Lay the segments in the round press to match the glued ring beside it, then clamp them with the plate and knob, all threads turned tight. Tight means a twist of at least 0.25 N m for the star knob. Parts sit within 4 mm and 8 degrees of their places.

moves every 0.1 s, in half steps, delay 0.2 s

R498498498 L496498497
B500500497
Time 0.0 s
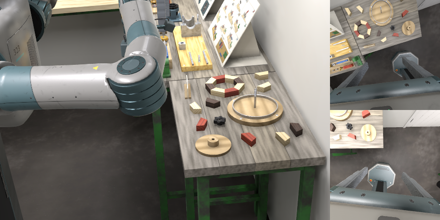C530 R474672559500600500491500400128e477617476 L490655654500600500491500400128e426568707

B500501489
B501503478
B502504468
L500498498 B502505458
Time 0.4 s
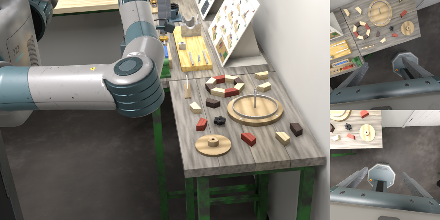C530 R474672556500600500488500401128e474617472 L492655650500600500488500401128e431568706

B502506448
B503507440
B504507434
B504508428
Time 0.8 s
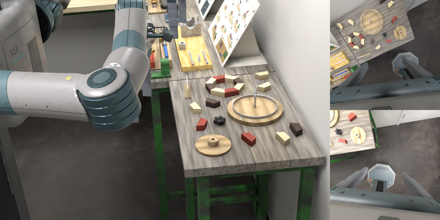C530 R472672542500600500473500404128e460617459 L504655632500600500473500404128e452568697

B504508423
B504509421
B504509421
B503509421
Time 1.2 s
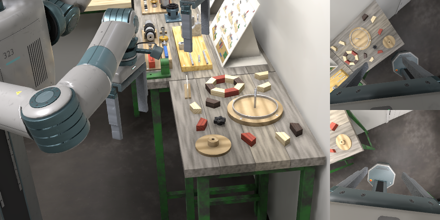C530 R465672522500600500452500412128e434617444 L517655602500600500452500412128e480568677

R496498501 B503508423
B504508427
B504507432
B503507438
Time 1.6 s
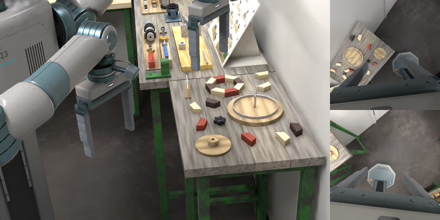C530 R452672504500600500433500425128e405617435 L522655570500600500433500426128e503568651

B502506446
B502505455
B502504465
B501503476
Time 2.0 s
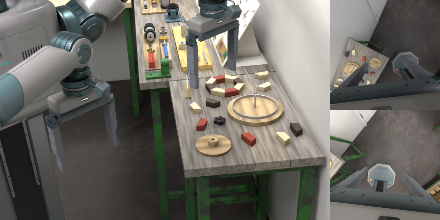C530 R442672492500600500422500438128e383617432 L521655546500600500422500438128e516568629

B500501487
hold
hold
hold
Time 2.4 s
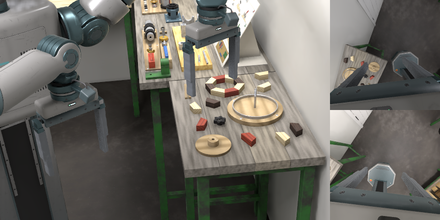C530 R438672490500600500419500441128e377617432 L520655539500600500419500442128e519568623

hold
hold
L497500516500492500460
L495504534500480500460
L494520568500460500460
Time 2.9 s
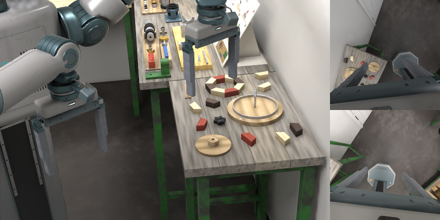C530 R438672490500600500419500441128e377617432 L520655540500600500419500441123e519568623

L494536599500442500460
L493558623500426500466
L493572631500418500500
L492580625502416500500
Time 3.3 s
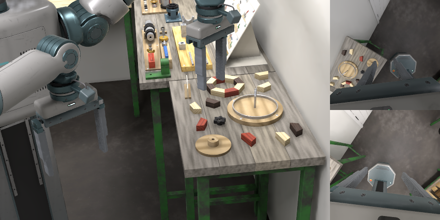C530 R438672490500600500419500441128e377617432 L520659552500600500436499423043e518574638

L492582615502420500500
L490582606504424501500
L491584600502426498500e457512567
L491586600502426498500e447474550
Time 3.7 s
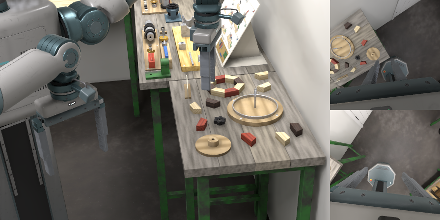C530 R438672490500600500419500441128e377617432 L519673572499600499479499402043e515589658

L492594607502420498500e445460538
L493604611502414500500
L494614615502410500500
L494618615502410500500
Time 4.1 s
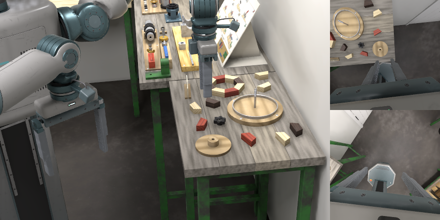C530 R438672490500600500419500441128e377617432 L518689589500600499524499403043e505584666

L493620611502410500500
L492618607502412498500
L491608594502420498500
L491592580502430498500
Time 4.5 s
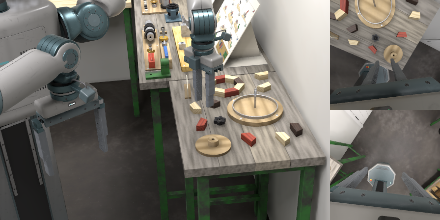C530 R438672490500600500419500441128e377617432 L518709608499600499570500429043e503584669

L496566558500448500500
L496544538500466500500
L497522522500482498500
hold
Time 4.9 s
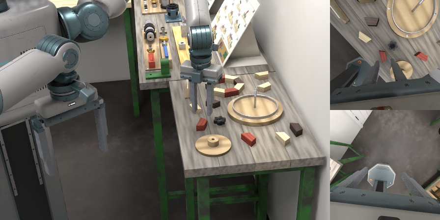C530 R438672490500600500419500441128e377617432 L517725621500600499592500461043e504590671

hold
hold
hold
L498498500
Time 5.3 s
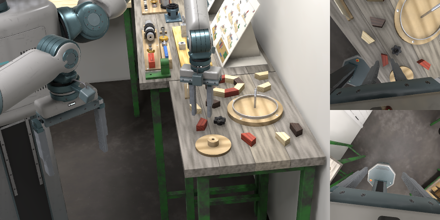C530 R438672490500600500419500441128e377617432 L517727623500600500594500466043e504590672

hold
L496496499
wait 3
L498508500
L496520499
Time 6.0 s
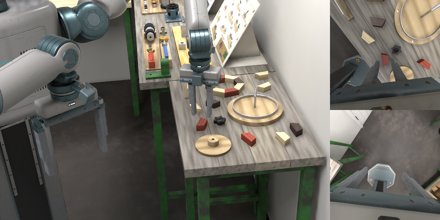C530 R438672490500600500419500441128e377617432 L517727623500600500594500466043e504590672

L496530499
L498532500
L498530500
L498526500
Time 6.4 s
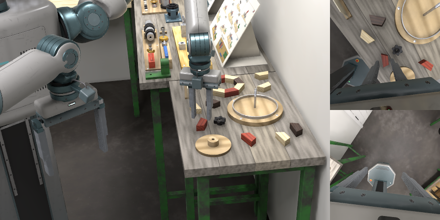C530 R438672490500600500419500441128e377617432 L517731623500600500594500466043e507594672

L498520502
L498514502
L498508500
hold
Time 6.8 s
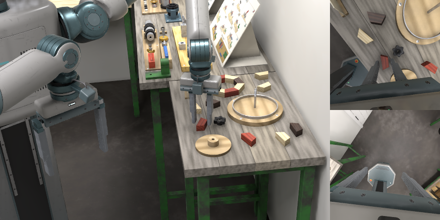C530 R438672490500600500419500441128e377617432 L517735623500600500594500466043e509598671

hold
L498498502500500500460
L498498502500500500460
L498498502500500500466
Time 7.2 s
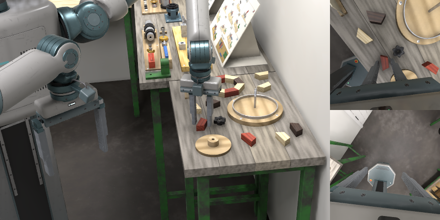C530 R438672490500600500419500441128e377617432 L517736622500600500594500466035e509599671

hold
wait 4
L496482499
L500464502500504500500
L512434511500520500500
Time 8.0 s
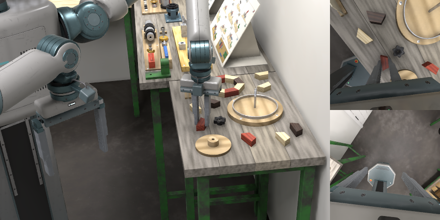C530 R438672490500600500419500441128e377617432 L517735623500600500594500466025e509598671

L528416524500540500500e460414494
L551422541500554500500e468408477
L571444554500558500500e481428472
L585466565500560500500e486464491
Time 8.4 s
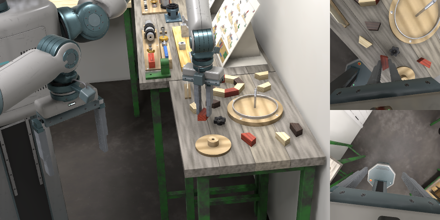C530 R438672490500600500419500441128e377617432 L521724626500600500586500449025e503586670

L596480571500564500500e480510527
L600490578500566498500e481536543
L606496581500570498500e489552543
L609500586500574498500
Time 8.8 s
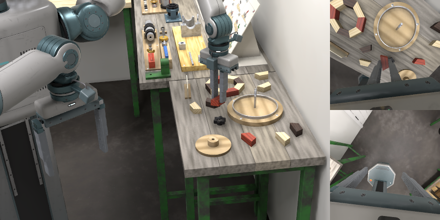C530 R438672490500600500419500441128e377617432 L537720638499600500563500422025e500583672

L607504584500572498500
L601510576502568498500
L581512560502556498500
L559512541502540498500
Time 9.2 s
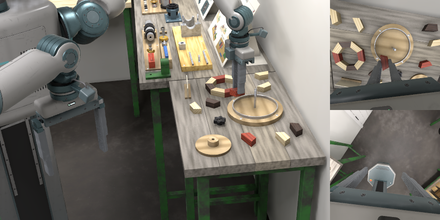C530 R438672490500600500419500441128e377617432 L556720652500600499526499403025e500594678

L534508521500524498500
L516502512500512498500
hold
hold
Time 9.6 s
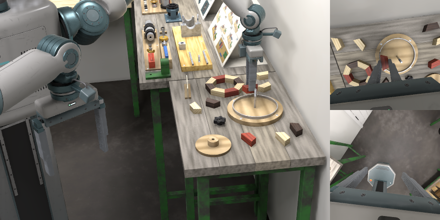C530 R438672490500600500419500441128e377617432 L564722657500600500508500400025e502599678

hold
L498504500500502500500
L498512500
L498522500500502500500
L498526500
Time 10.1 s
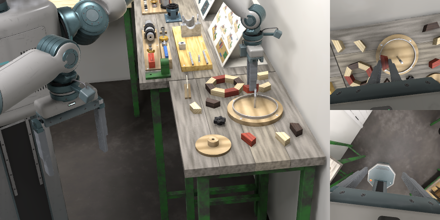C530 R438672490500600500419500441128e377617432 L564723657500600500507500400025e503600678

L496528501
L496526501
L498520502
L497516504
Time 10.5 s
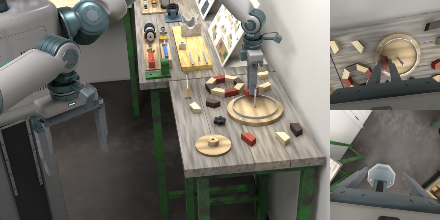C530 R438672490500600500419500441128e377617432 L564728657500600500506500400025e504603677

L497510504
L498508502
hold
hold
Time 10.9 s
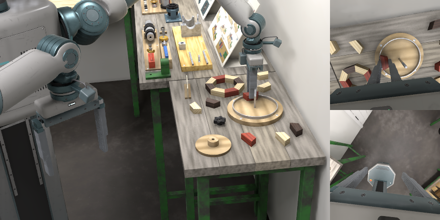C530 R438672490500600500419500441128e377617432 L564731657500600500506500400025e505604677

hold
L498498502500500500518
L498496502
hold
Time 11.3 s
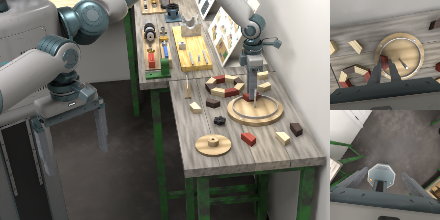C530 R438672490500600500419500441128e377617432 L564731657500600500506500400026e506604677

hold
L498494500
L496484499
L500470502500498500500
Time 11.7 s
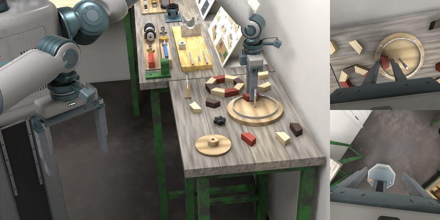C530 R438672490500600500419500441128e377617432 L564731658500600500506500400043e506604677

L510458520500486500500
L527454545500470500500
L550462576500452500500
L567476600500442500500
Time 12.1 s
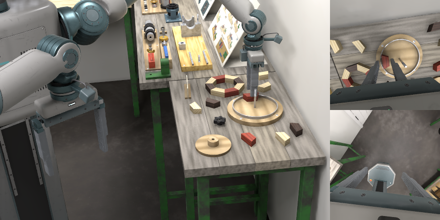C530 R438672490500600500419500441128e377617432 L566726660500600500513500401043e504602678

L569498602500442500500
L560512592500450498500
L544518564500462498500
L528514543502474498500
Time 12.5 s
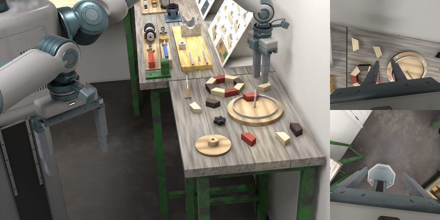C530 R438672490500600500419500441128e377617432 L577724677499600499544500410043e507608677

L512508523
hold
hold
L498498502
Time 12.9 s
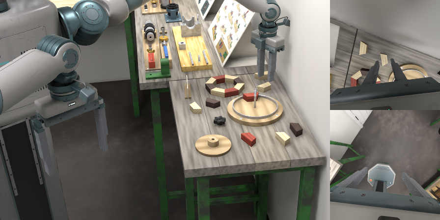C530 R438672490500600500419500441128e377617432 L581726682500600500554500416043e510613675

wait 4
L496496501
hold
hold
L496508501500498500500
L496518501
L496530499
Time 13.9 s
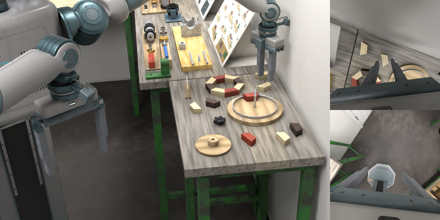C530 R438672490500600500419500441128e377617432 L581726682500600500554500416043e510613675

L498532500
L498530500
L498526502
L498520500
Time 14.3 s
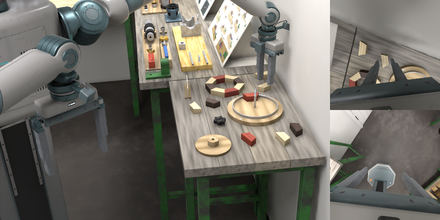C530 R438672490500600500419500441128e377617432 L581732682499600500555500417043e511616674

L496514499
L498506500
hold
hold
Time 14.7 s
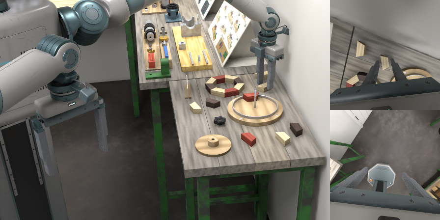C530 R438672490500600500419500441128e377617432 L581735682500600500555500417043e512618673

L498498502500500500460
L498498502500500500460
L496498501500500500462
hold
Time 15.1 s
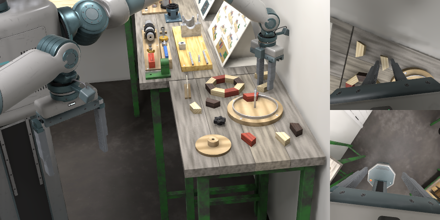C530 R438672490500600500419500441128e377617432 L581736682500600500555500417025e513618673

hold
L498498500
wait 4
L498484500
L496468499498498498500
L488438489498492498500
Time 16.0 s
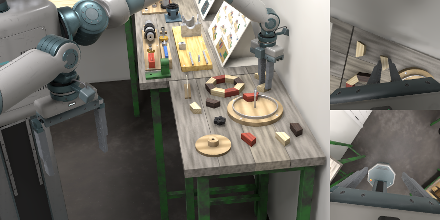C530 R438672490500600500419500441128e377617432 L581736682499600500555501417025e512618673

L473416474500486500500
L448416446500480500500
L423434419500476502500
L407464399498474502500
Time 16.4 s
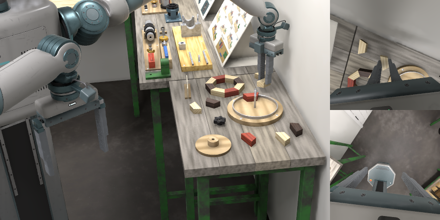C530 R438672490500600500419500441128e377617432 L579726680500600500559500420025e507607676

L401486389498472502500
L407504397498474502500
L420512412498478502500
L442512437498484502500
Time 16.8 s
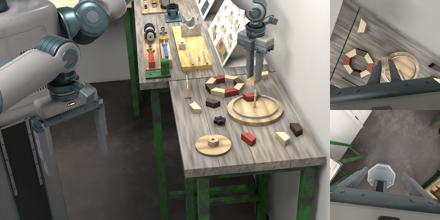C530 R438672490500600500419500441128e377617432 L564720663500600501571500430025e502593675

L460510459498490500500
L478504479
hold
L495498497
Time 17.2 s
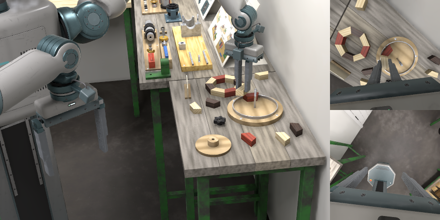C530 R438672490500600500419500441128e377617432 L555722653500600500577500436025e503589673

hold
hold
L498506500
L498516500
L498524500
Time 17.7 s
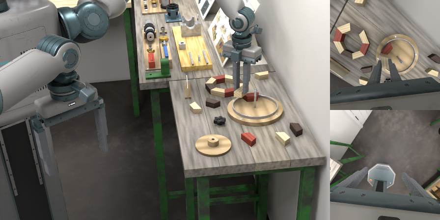C530 R438672490500600500419500441128e377617432 L554722652500600500577500437025e503589673

L500528500
L500528502500502500500
L498526502
L497522504500504500500
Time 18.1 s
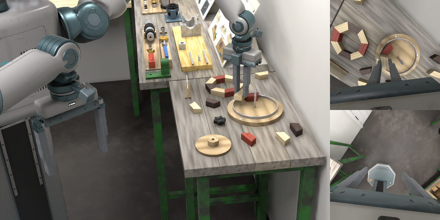C530 R438672490500600500419500441128e377617432 L554727652500600500577500437025e505593672

L497516504500506500500
L497512504
L498506502
L498502502
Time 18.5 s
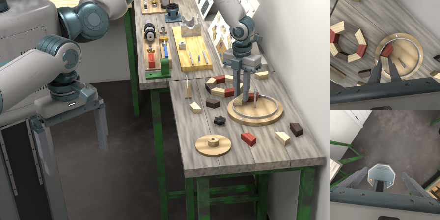C530 R438672490500600500419500441128e377617432 L554731652500600499576500435025e506595672

hold
hold
L498498500
hold
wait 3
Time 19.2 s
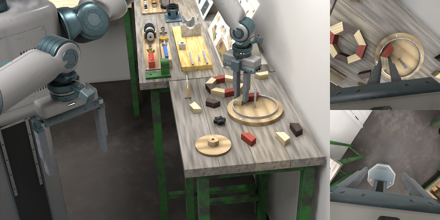C530 R438672490500600500419500441128e377617432 L554731652500600500575500434025e507596672

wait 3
L498498502500500500518
hold
L498500502
hold
L498496500
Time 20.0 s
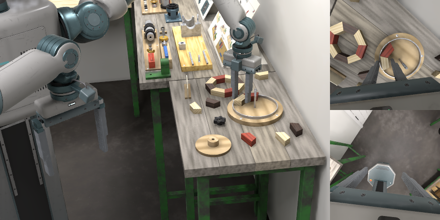C530 R438672490500600500419500441128e377617432 L554731653499600500575500434043e507596672

L498482500500502498500
L501468506500504498500
L510454529500512500500
L527452557500522500500
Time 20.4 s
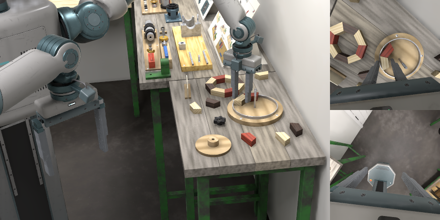C530 R438672490500600500419500441128e377617432 L555729653500600500575500433043e506594672

L546462593500532500500
L561476621500540500500
L571490639500544500500
L574496644500546500500
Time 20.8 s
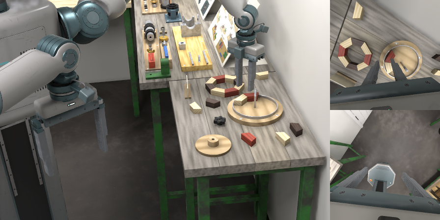C530 R438672490500600500419500441128e377617432 L561723666500600500563500422043e501596677

L574500644500546498500
L571506639502544498500
L562512625502540498500
L551518607502534498500
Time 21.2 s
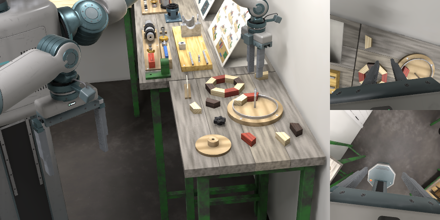C530 R438672490500600500419500441128e377617432 L574723690500600499540499408043e503610680

L537516577502526498500
L526510550502518498500
L513504525
hold
